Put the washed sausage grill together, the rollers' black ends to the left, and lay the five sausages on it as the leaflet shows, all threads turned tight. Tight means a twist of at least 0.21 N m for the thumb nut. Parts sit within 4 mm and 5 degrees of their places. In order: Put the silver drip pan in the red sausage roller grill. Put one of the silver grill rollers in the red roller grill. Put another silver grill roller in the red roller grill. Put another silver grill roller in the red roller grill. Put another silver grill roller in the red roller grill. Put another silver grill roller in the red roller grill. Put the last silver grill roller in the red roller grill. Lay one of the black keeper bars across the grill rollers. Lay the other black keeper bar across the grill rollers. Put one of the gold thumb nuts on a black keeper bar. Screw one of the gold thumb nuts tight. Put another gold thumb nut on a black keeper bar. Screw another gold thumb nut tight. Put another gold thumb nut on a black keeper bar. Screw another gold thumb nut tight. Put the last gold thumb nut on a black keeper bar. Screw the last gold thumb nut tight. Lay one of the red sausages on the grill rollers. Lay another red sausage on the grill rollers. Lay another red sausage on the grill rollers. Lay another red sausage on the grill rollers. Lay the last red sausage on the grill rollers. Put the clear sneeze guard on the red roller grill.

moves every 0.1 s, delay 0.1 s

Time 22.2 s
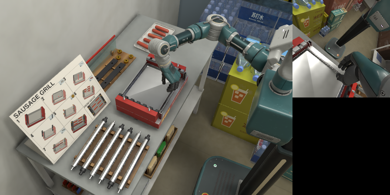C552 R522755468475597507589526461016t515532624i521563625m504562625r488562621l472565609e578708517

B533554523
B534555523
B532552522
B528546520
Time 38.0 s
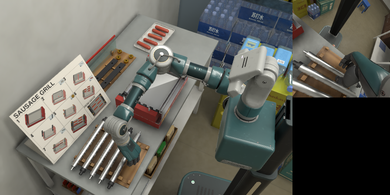C552 R479779390467593515584536460033t514523624i521571625m504571625r487571622l473574610e514699454

hold
hold
hold
hold
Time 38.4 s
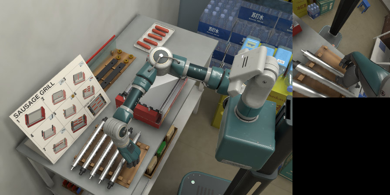C552 R479779389467593515585536460033t514523624i521571625m504571625r487571622l473574610e513700453

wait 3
R501504500
R502508501
R500515502
R498518502
R496520502
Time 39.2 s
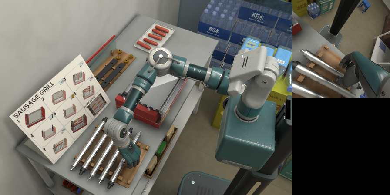C552 R479782390467593515585536460033t514523624i521571625m504571625r487571622l473574610e513701453

R496516502
R497511501
R499506500
R500503500
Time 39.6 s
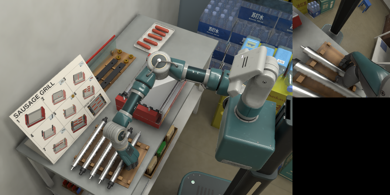C552 R477789390467593515585536460033t514523624i521571625m504571625r487571622l473574610e513706453

hold
Rt501504500i500496500m500495500r500494500l500495500
Rt501510500i501490500m500489500l500490500
Rt501502500i500499500m501500500r500496500l500495500
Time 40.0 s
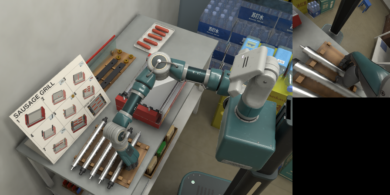C552 R477789390467593514585536460032t515523624i520570625m504570625r487570622l473573610e513706453

Rt501509498i500496499m500499499r500496499l500496500
Rt501516495i499495498m500498498
Rt502519495i500491498m500495499r500497500
Rt501516495r501496499
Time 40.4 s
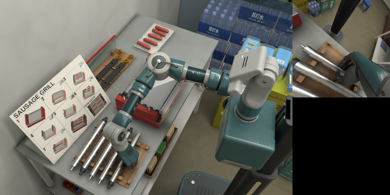C552 R477790391467593515585536460020t515530623i521565625m504566624r487565622l472565610e513706453

Rt502516495i500491498m500496499l500498500
Rr501495498
Rt501517495r500496499
hold
R501498499
R501494499
R501488499
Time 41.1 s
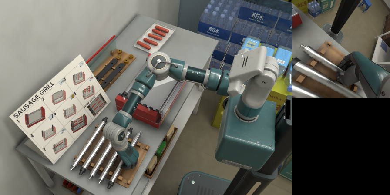C552 R477789391467593515585536461020t515530624i521565625m504565625r487565622l472563610e513706453

R502476502
R504465507
R506454517501501501500
R508450528501501502500
